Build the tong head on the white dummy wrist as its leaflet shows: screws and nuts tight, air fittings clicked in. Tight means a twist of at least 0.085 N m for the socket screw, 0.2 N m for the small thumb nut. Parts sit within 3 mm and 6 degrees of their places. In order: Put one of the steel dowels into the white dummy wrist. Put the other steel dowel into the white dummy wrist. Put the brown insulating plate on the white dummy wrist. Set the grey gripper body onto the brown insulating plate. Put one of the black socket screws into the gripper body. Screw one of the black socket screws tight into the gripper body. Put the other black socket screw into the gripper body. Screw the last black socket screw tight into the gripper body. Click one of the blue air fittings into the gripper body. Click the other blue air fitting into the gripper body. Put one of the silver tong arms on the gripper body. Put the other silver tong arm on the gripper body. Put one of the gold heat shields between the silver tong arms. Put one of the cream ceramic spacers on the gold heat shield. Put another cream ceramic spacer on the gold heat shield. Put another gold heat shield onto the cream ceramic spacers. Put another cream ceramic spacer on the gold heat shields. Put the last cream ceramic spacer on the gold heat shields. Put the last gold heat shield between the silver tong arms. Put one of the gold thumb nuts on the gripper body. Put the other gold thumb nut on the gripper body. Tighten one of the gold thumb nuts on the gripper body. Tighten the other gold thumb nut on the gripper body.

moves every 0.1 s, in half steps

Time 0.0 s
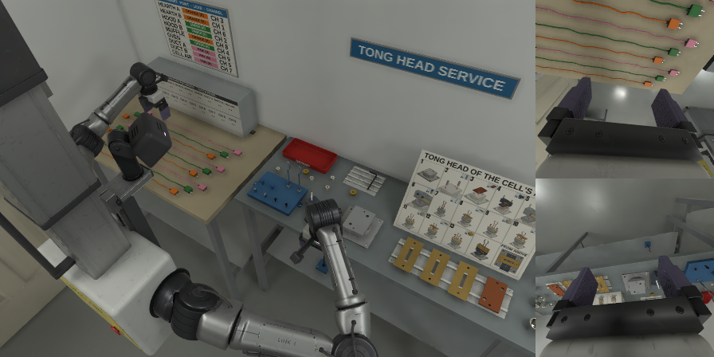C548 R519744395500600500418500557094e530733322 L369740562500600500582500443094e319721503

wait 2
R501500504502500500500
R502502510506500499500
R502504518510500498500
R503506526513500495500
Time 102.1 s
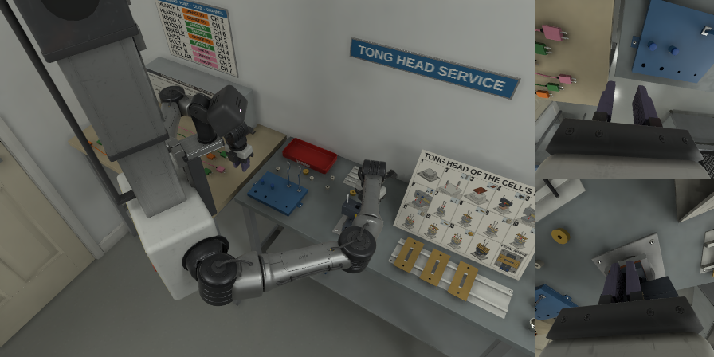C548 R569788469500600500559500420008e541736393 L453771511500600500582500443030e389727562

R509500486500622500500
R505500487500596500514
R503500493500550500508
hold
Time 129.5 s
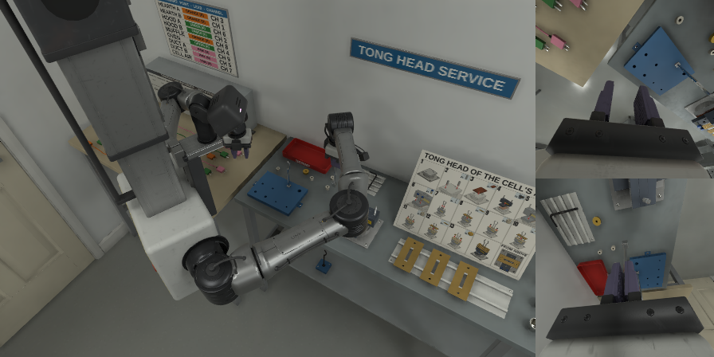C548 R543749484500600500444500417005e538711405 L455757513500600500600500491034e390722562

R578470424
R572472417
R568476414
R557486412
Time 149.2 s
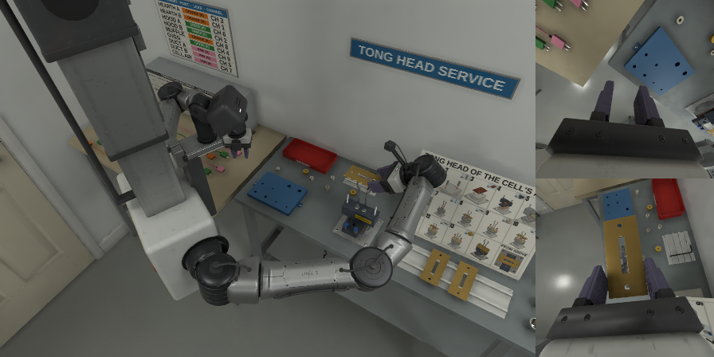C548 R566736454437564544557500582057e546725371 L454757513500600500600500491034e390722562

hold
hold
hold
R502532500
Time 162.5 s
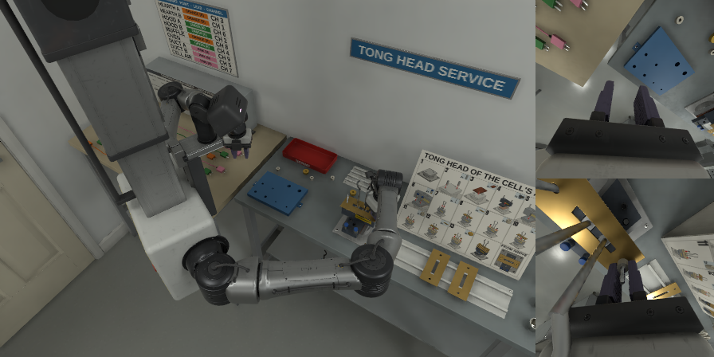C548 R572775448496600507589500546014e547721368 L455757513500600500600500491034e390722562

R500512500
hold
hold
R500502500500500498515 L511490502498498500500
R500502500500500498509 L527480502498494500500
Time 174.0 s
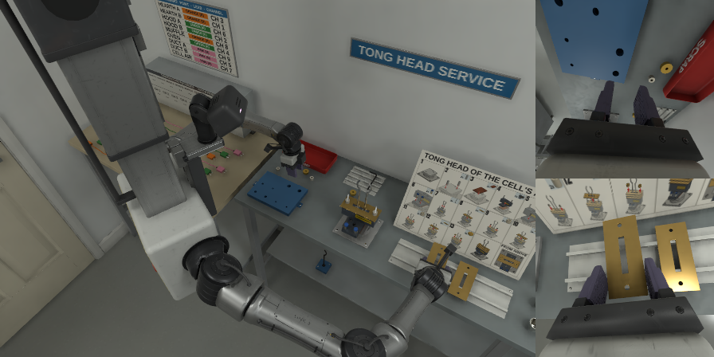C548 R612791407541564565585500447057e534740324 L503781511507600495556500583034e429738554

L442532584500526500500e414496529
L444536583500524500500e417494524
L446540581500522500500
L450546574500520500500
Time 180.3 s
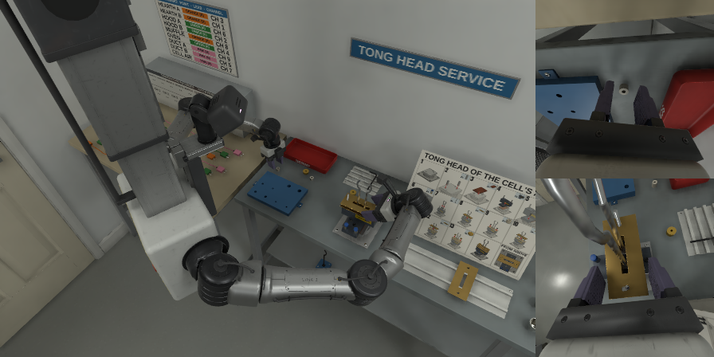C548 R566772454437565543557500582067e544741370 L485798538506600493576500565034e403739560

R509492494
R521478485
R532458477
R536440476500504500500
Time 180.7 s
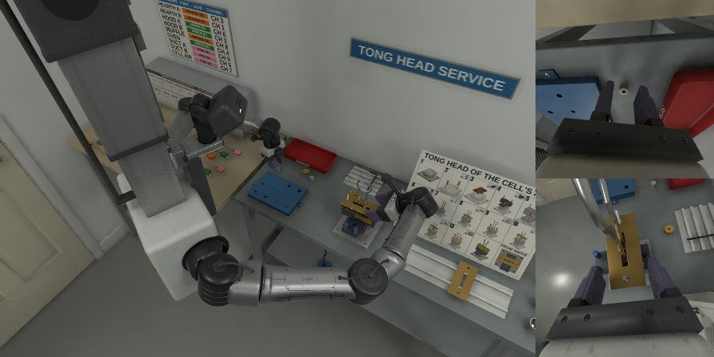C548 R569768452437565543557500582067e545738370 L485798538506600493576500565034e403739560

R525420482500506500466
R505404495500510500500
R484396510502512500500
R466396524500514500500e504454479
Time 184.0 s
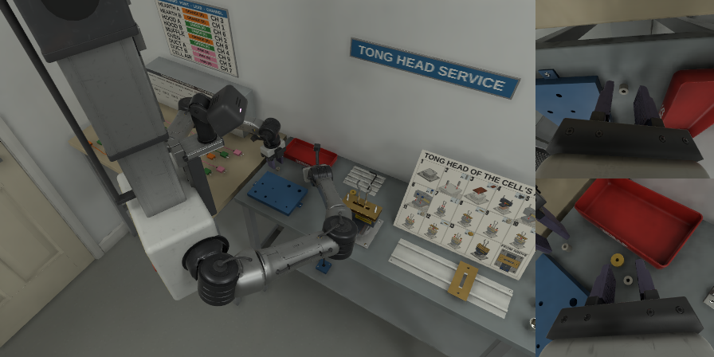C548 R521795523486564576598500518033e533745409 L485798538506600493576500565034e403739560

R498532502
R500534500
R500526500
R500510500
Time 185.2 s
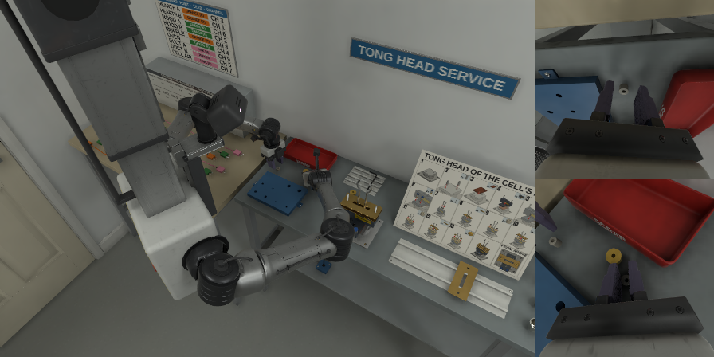C548 R521801523486564575598499518015e531749410 L485798538506600493576500565034e403739560

R500480500
R502462500
R503456497
R503462495
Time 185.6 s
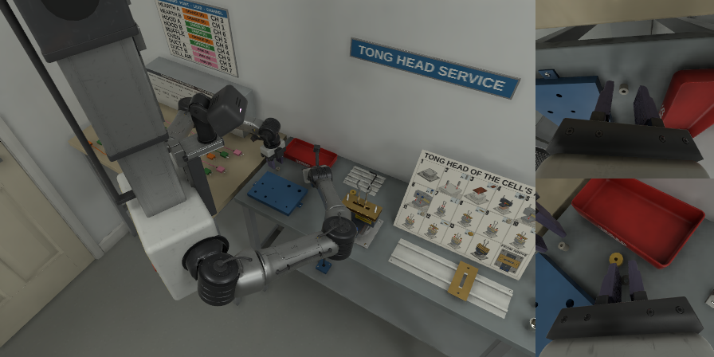C548 R521795523487564575598499518014e532745409 L485798538506600493576500565034e403739560

R502476498
hold
R500500500
hold
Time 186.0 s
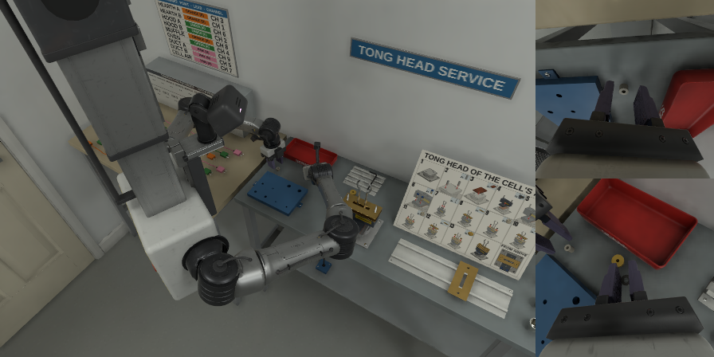C548 R521792523486564575598499518014e533744408 L485798538506600493576500565034e403739560

R502496498
R505478493
R512452487
R523424475
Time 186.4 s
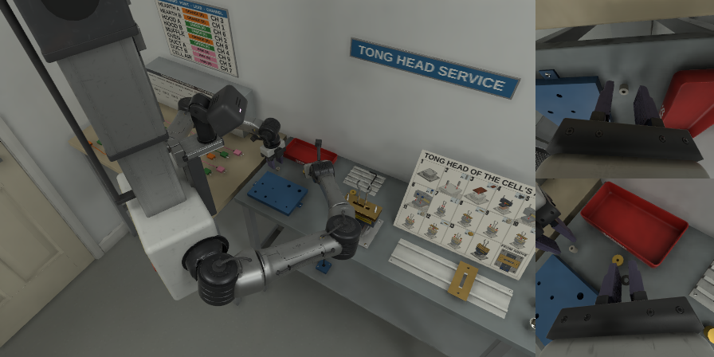C548 R523785521487564575598499518014e535741406 L485798538506600493576500565034e403739560

R531406465e530440459
R539400453
R542402448
R546408445498500502500
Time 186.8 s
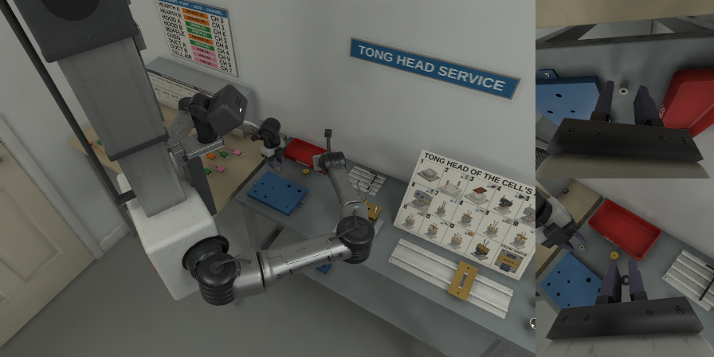C548 R531765511487564575598499518014e541729396 L485798538506600493576500565034e403739560

R547412443
R550416438
R553418433500496500500
R556422429500488500500
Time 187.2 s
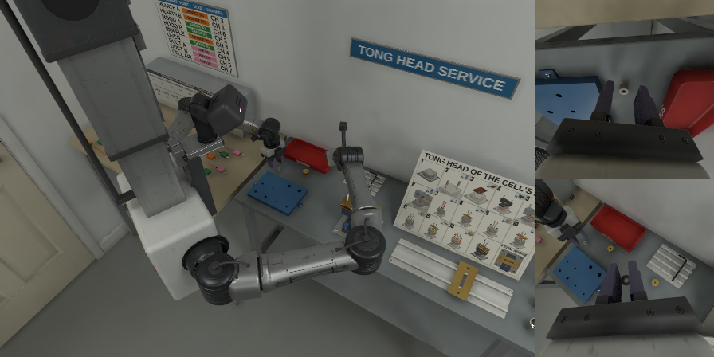C548 R542748498485565575598500519014e545722383 L485798538506600493576500565034e403739560

R556430427500480500500
R557434424500474500500
R559442422500470500500
R561450420500468500500
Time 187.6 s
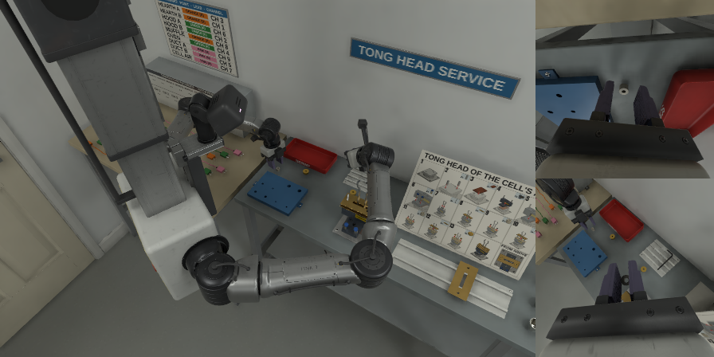C548 R552736484474565572594500535014e546720372 L485798538506600493576500565034e403739560

R564460415500466500500
R565472411500464500500
R564488407498462502500
R557514412498464500500
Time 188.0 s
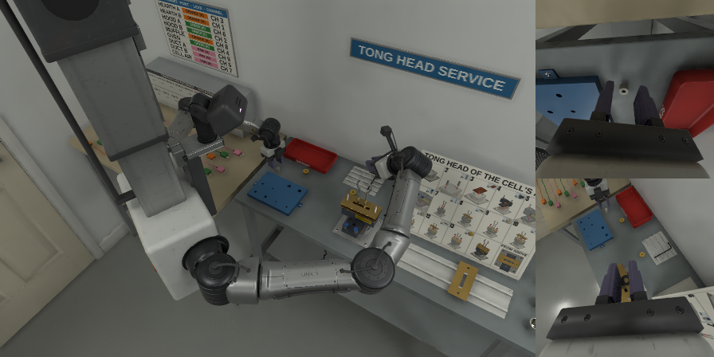C548 R566730463454564562580500560014e547721368 L485798538506600493576500565034e403739560

R548540420498466500500
R532570438500468500500
R515592456500470500500
R495606478498474500500e497540507
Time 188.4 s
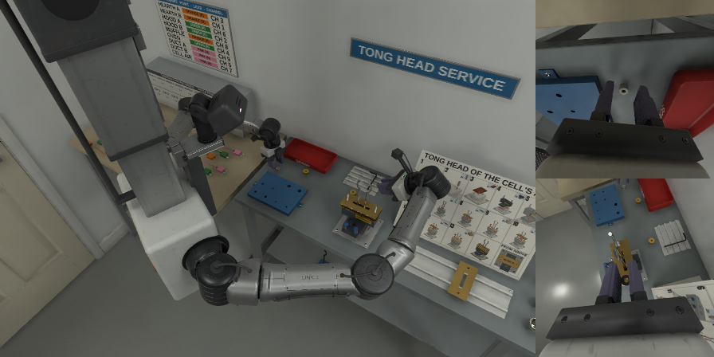C548 R572744452442564551565499576014e546726367 L485798538506600493576500565034e403739560

R485602495498478500500
R481582506498484500500
R484556510500490500500
R489528506500494498500
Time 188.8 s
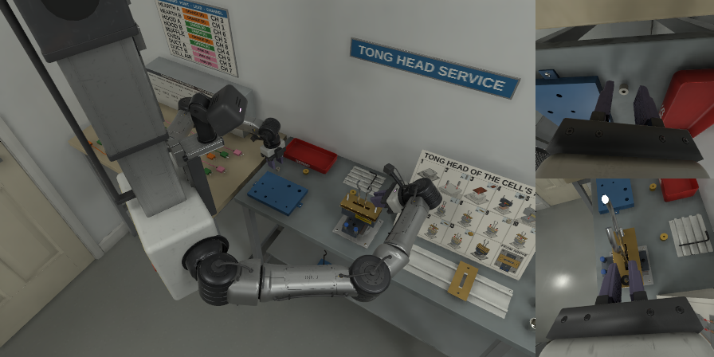C548 R568759453437564544557500582014e546733369 L485798538506600493576500565034e403739560

hold
hold
hold
R500518500
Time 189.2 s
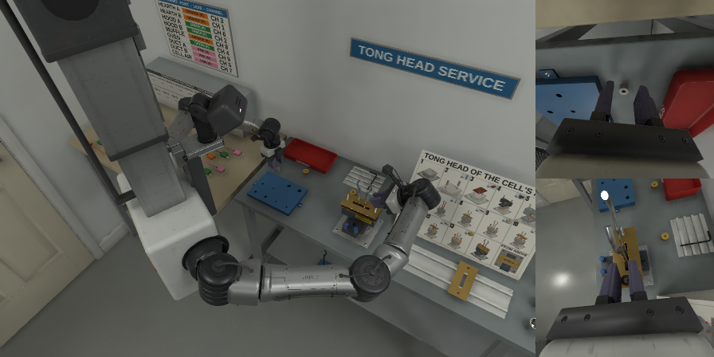C548 R568759453437565543557500582014e545734369 L485798538506600493576500565034e403739560

R500534500
R500540500
R500532500
R500526500
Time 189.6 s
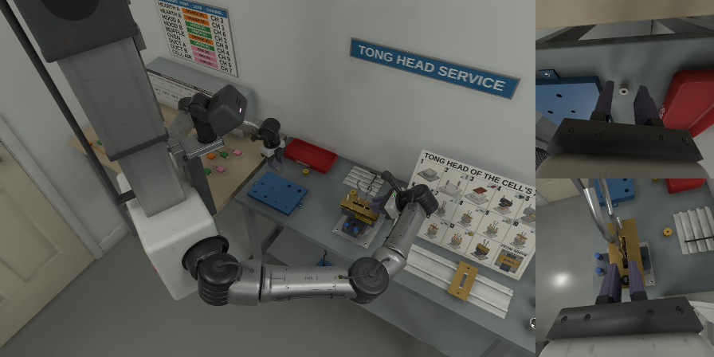C548 R568766453437565543557500582014e545737370 L485798538506600493576500565034e403739560

R500520500
R500512500
hold
hold
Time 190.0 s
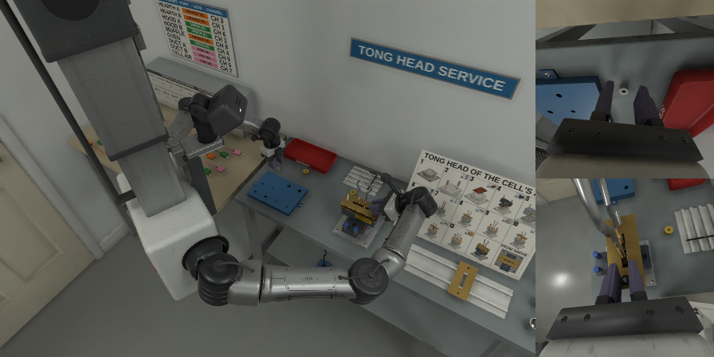C548 R568769453437565543557500582014e545738370 L485798538506600493576500565034e403739560

R500502500500500500515 L500522500
R500502500500500500508 L498542500500502500466
L498538500
L500514500
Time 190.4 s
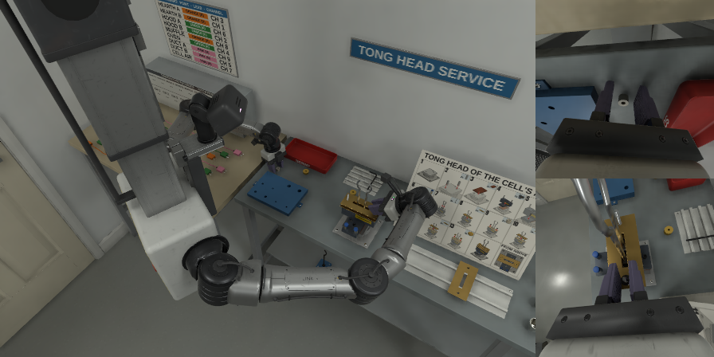C548 R568769453437565543557500582020e545738370 L485804538506600493576500564034e404742560

hold
hold
hold
hold
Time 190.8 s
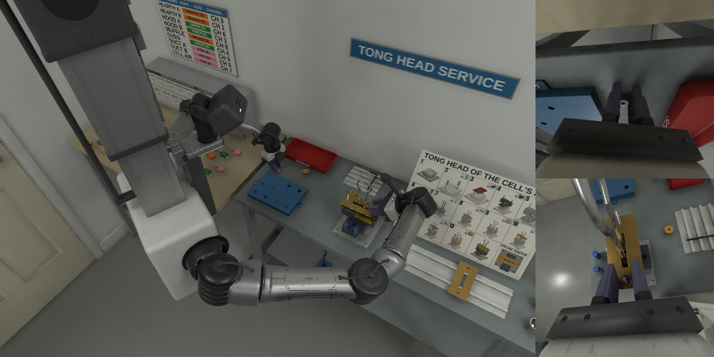C548 R568769453437565543557500582022e545739370 L485804538506600493577500564015e404742560

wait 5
R502498500
R514484491
R530472479500502500500
R547468463500510500500
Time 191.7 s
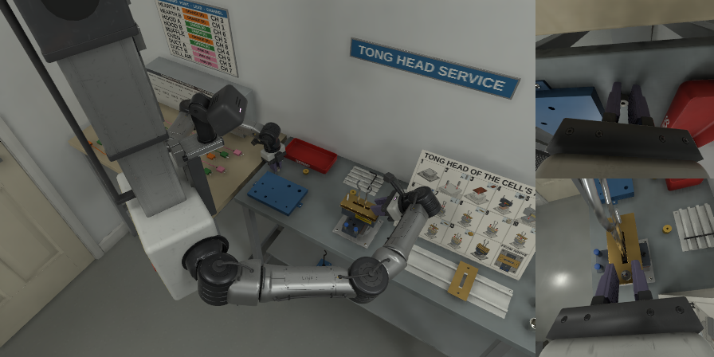C548 R570767451437565543557500582022e545737370 L484804538506600493577500564015e404742560

R557478453500520500540
R567494441500534500540
R574508433500546500540 L500498498
R577520428500554500540 L500480498
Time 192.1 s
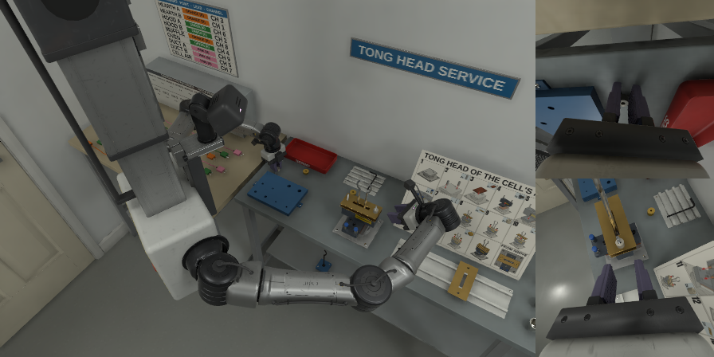C548 R584764439448565556574500568035e545735361 L485804538506600493577500564015e404742560

R575526429500558500500 L503464497500498502500
R573528431500562500500 L507458494500496502500
R573530431500564500500 L512464489500496500500
R573532431500566500500e483506430 L508480490
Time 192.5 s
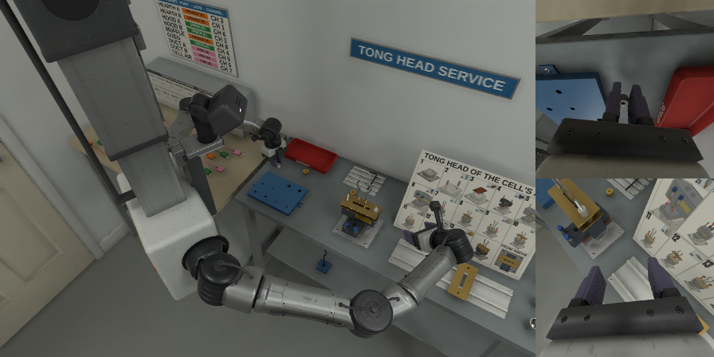C548 R600770425476565573595500531066e543738346 L486797537506600493575500566015e405739560

R571536430500566500500e482504434
R571538430500564500500 L500500498
R569540430500562500500
R571544430500562498500
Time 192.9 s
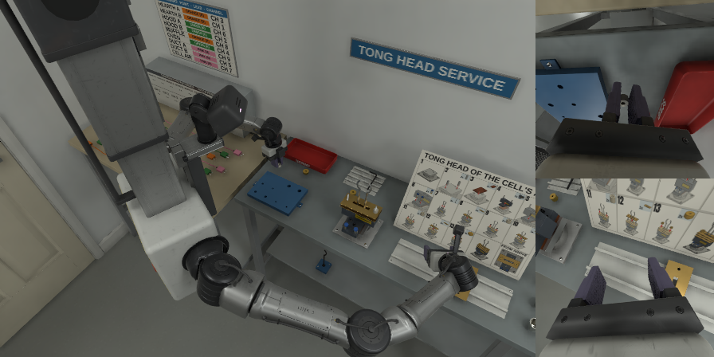C548 R614777411511565576599501485066e539739335 L486796536506600493575500566015e405739560

R568546428500558498500
R565552431500552498500
R556556439500544500500
R540552457500532500500
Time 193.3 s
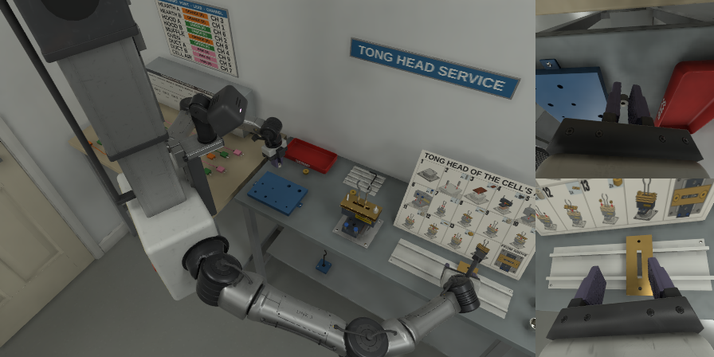C548 R628788396538565566587500450066e537742332 L486796536506600493575500566015e405739560

R524542477500520500500
R509526492
hold
R500500500
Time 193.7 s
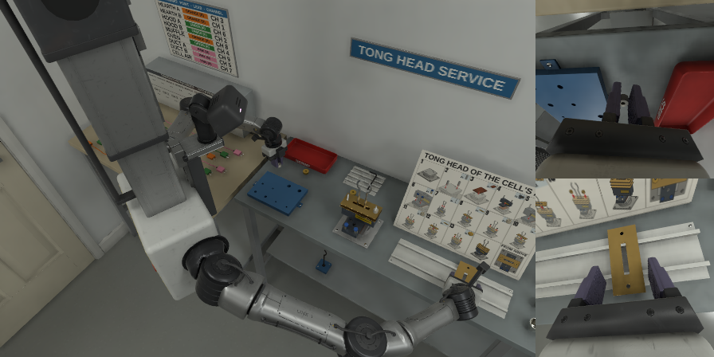C548 R631793393543564563582500443066e537745333 L486796536506600493575500566015e405739560

hold
L502496498500498500500
L512484487500496500500
L527468472500492500500
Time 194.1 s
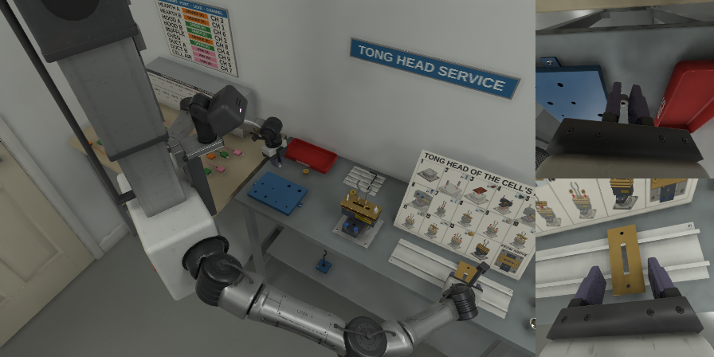C548 R631793393543564563582500443066e537745333 L486795536506600493574500567015e406739560

R502500500 L544454450500486500500
L556446435500482500500e569486489
L562446427500480500500
L565448423500476500500
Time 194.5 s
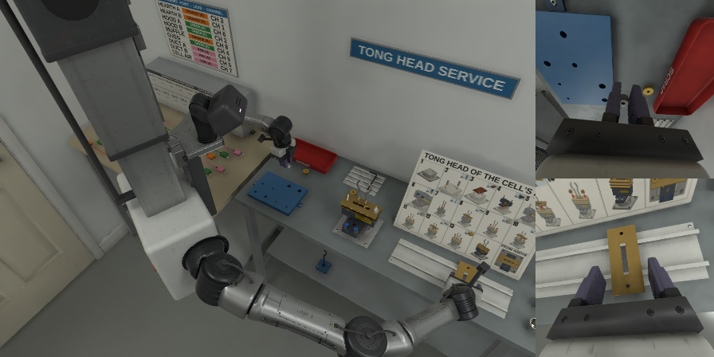C548 R631793393543565563582500443066e537745333 L496786525506600494567500574015e419737558

L567450420500474500500
L567450420500472500500
L567454420500472500500
L567456420500472500500
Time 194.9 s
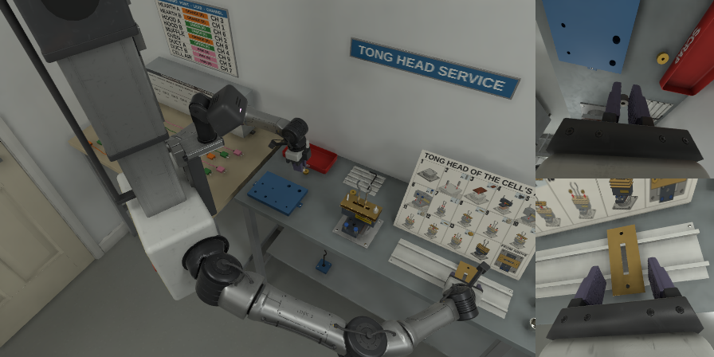C548 R631793393543565563582500443066e537745334 L511774507507600496550500587015e438735551

L569458420500472500500
L569460420500474500500
L570462417500474498500
L570464417500474498500
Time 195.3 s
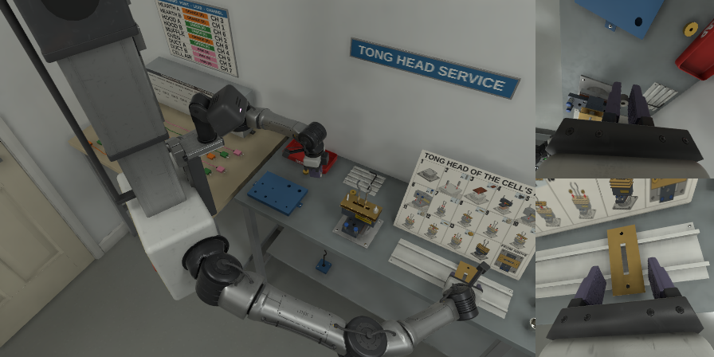C548 R631793393543565563582500443066e537745334 L525766491508600497532500595015e456731539

L570468416500476500500
L570472416500478500500
L567482420502482500500
L559492430502486498500
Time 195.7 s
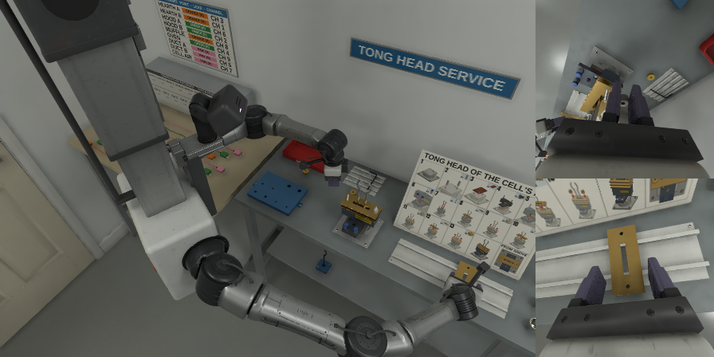C548 R631793393543565563582500443066e537745334 L540760473508600499517500599015e472727523

L541508450500490498500
L525518472500494500500
L510516490
L503508497
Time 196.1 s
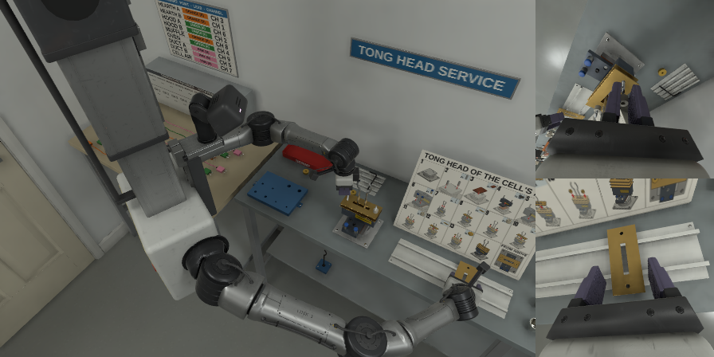C548 R631793393543565563582500443066e537745334 L546763466508600499512500599015e477727514

L500502502500500498500
hold
hold
L500516500
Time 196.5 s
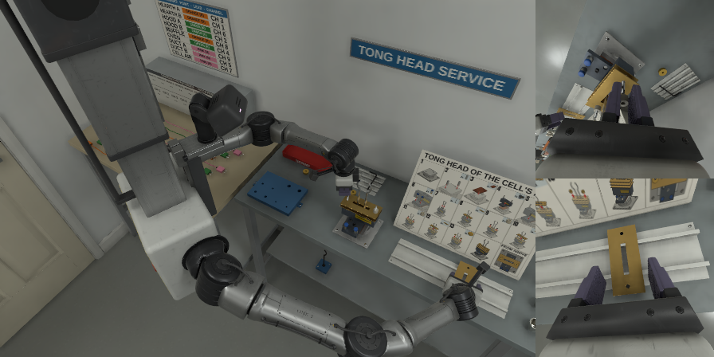C548 R631793393543564563582500443066e537745334 L546763466508600499512500599015e477727515

L500532498
L500540498
L500534500
L500526500
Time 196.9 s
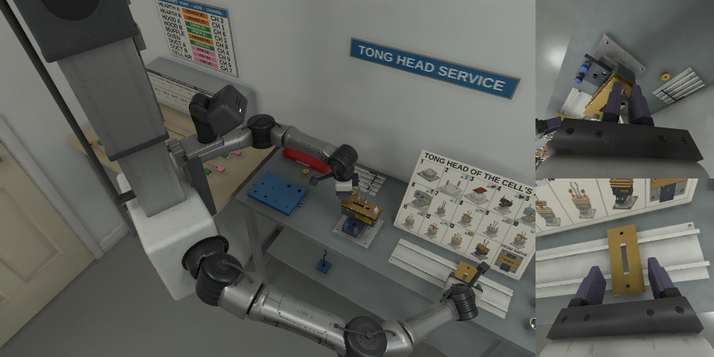C548 R631793393543565563582500443066e537745334 L546769466508600499512500599015e476731515

L500520500
L500512500
hold
hold
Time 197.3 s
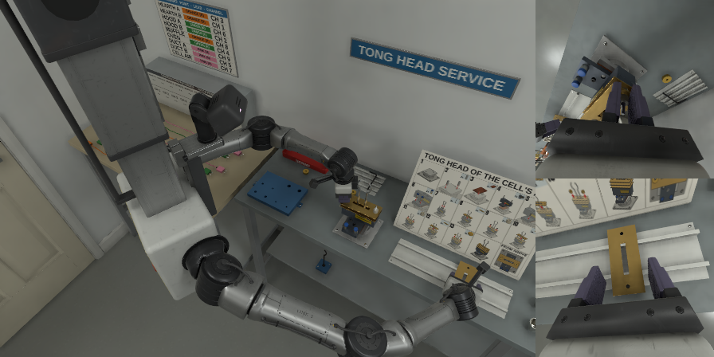C548 R631793393543564563582500443066e537745334 L546772466509600499512500599015e476732515

R500508502 L500502500500498502514
R500518502 L500502500500498502508
R498532502
R498538500500502500460
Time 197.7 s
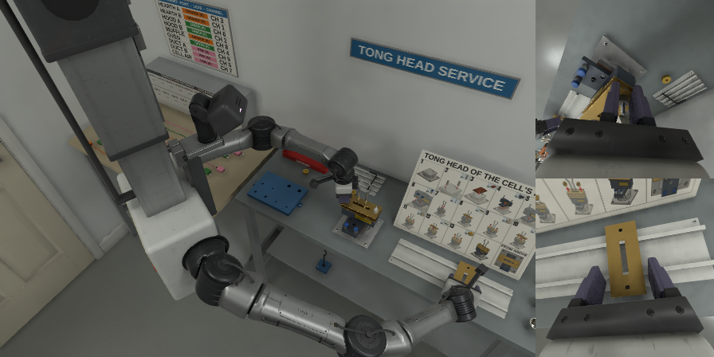C548 R631797394543564563582500443066e537747335 L546772466508600499511500599018e476732514

R498528500500502498460
R500510500500500498460
hold
R502498500500500500460
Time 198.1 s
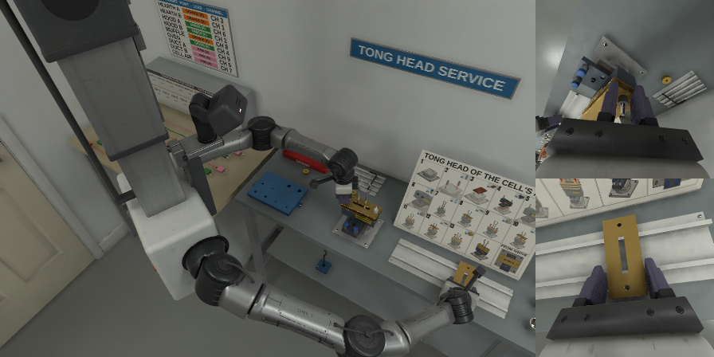C548 R631800394544564563582499443058e537748336 L546772466508600499511500599023e476732514

R500500500500500500490
R500500500500500500490
R500500500500500500490
L498498500
L482488502
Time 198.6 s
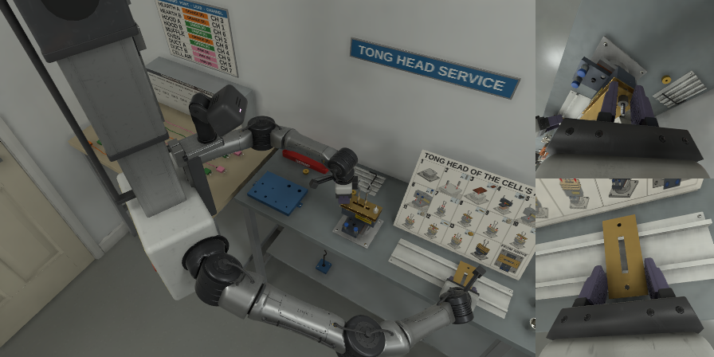C548 R631800394544564563582499443057e537748336 L546772466508600499511500599023e476732514

L469480507500502498500
L464484522499502494500
L470498539497504486508
L483520563494508473500
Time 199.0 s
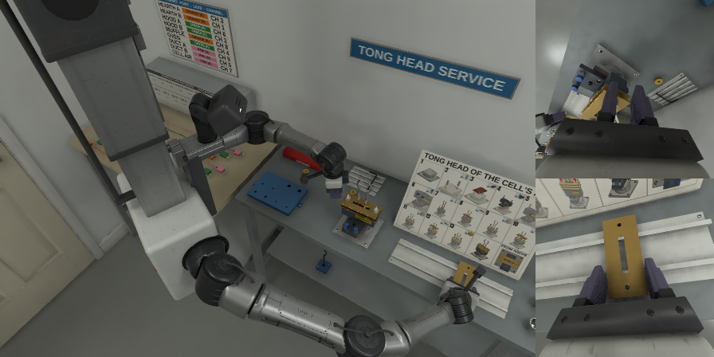C548 R631800394544564563582499443057e537748336 L540770470513599498513500599023e471732523

L499538580494512460500
L520550586492514453500
R500496500 L539552580489514447500
R500480500 L559554565486516444500
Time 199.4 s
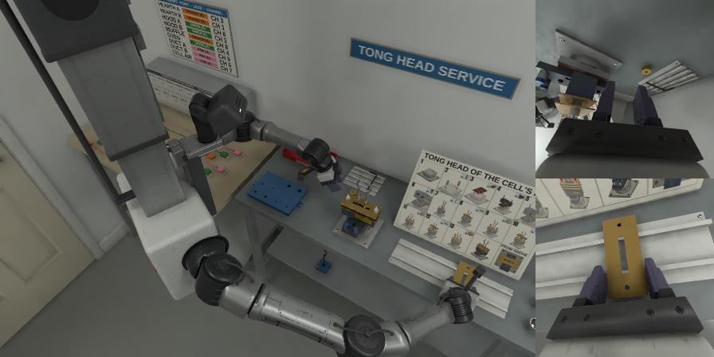C548 R631800394544564562582500443057e537748336 L544780488547588489523500597031e456742537

R500460500500498500500 L573554554486516444500
R498454502500494500500 L580552540485514450500e480556494
R495460505500492500500 L580550530487510458500
R495476507 L563542517491508469500
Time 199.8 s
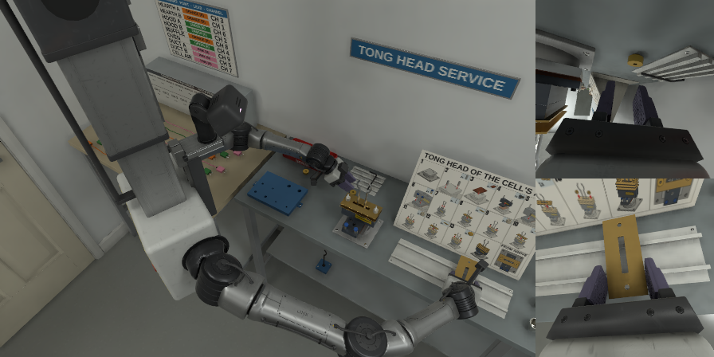C548 R630792394542565564584499445057e537744333 L558789495569569477532500595031e450753537

L541534508494504481500
L521520502496502491500
hold
hold
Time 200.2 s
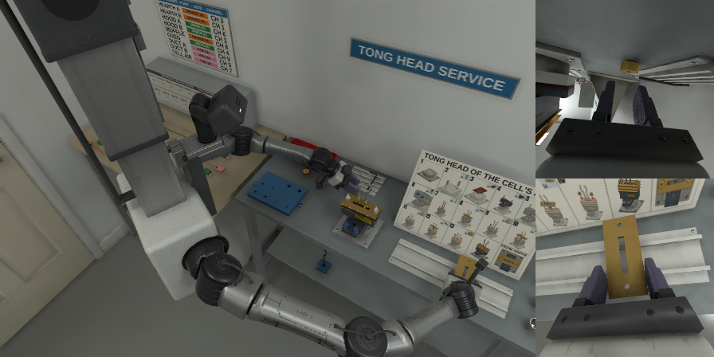C548 R630791395542565564584499446057e537744333 L563794497574562473534500594031e452757534

hold
R491478508502494500500
R481452518502486500500
R470426531500476500500
